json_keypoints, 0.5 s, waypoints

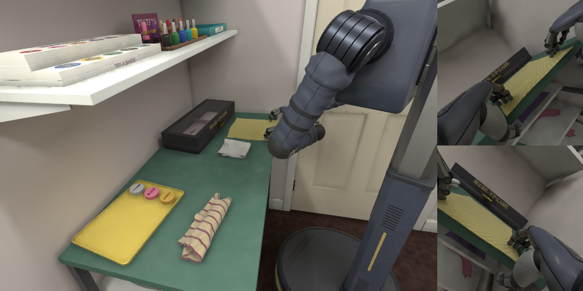R 524 -241 454, 49 30 -82, 70 42 57, 58, tips 15 10 124, 21 83 125, 4 84 125, -12 84 122, -27 82 111. L 419 -62 454, 54 5 -84, -84 -9 -54, 50, tips 15 -17 124, 21 -82 126, 4 -83 125, -13 -84 122, -27 -82 111. Base. Camera -128 812 1021, 64 -59 -50, -70 -71 -6
{"right": {"points": [465.6, -276.8, 552.9, 497.0, -257.7, 432.2, 551.7, -224.8, 476.7], "thumb": [15.0, 10.3, 124.4], "index": [21.2, 82.7, 125.4], "middle": [4.0, 83.7, 125.3], "ring": [-12.1, 83.8, 122.0], "little": [-26.7, 82.0, 111.0]}, "left": {"points": [354.5, -68.7, 554.9, 389.9, -65.3, 435.0, 448.5, -59.3, 473.1], "thumb": [15.5, -17.5, 124.2], "index": [20.9, -81.8, 125.6], "middle": [4.0, -83.5, 125.3], "ring": [-12.6, -84.1, 122.0], "little": [-26.8, -82.4, 111.0]}, "base": [0.0, 0.0, 0.000]}

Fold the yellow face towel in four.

{"right": {"points": [464.4, -276.5, 548.9, 496.3, -257.7, 428.3, 551.1, -225.2, 472.9], "thumb": [14.9, 10.1, 124.4], "index": [21.2, 82.9, 125.4], "middle": [4.0, 83.4, 125.3], "ring": [-12.1, 84.0, 122.0], "little": [-27.7, 85.7, 109.0]}, "left": {"points": [354.7, -68.8, 552.1, 386.6, -65.9, 430.0, 452.1, -59.1, 472.4], "thumb": [15.2, -10.0, 124.4], "index": [20.9, -83.8, 125.6], "middle": [4.0, -83.3, 125.2], "ring": [-12.7, -84.3, 122.0], "little": [-27.6, -85.8, 109.2]}, "base": [0.1, 0.0, 0.000]}
